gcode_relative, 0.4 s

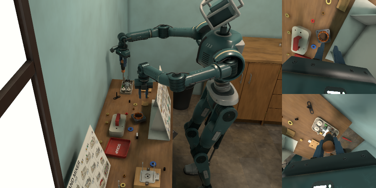R 612 -328 207, -1 -2 -100, 61 -79 1, 31. L 496 56 183, 0 -1 -100, -100 -1 0, 30. Base. Camera 654 1619 1275, -8 -82 -56, -100 8 2

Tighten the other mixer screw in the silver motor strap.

T1 G91 G1 X0.7 Y0.3 Z7.5 A-0.2 B0.3 C6.7 S0.0
